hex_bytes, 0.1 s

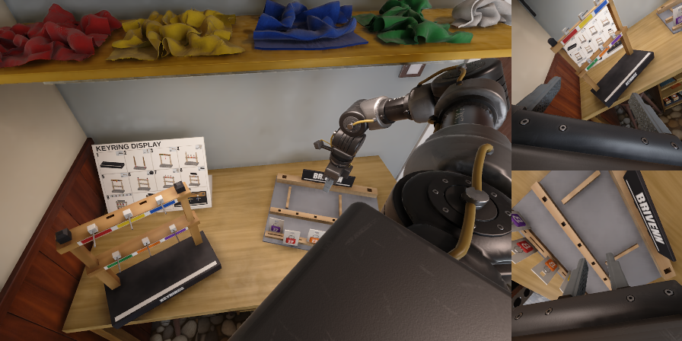R 255 662 575, -6 100 4, 55 0 84, 30. L -304 557 28, -12 30 95, 71 70 -13, 110. Base. Head -45 46. Camera 825, 0 72 70, 100 0 0

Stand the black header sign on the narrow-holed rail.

800800800800800800B99800800800800800800000800800800800800
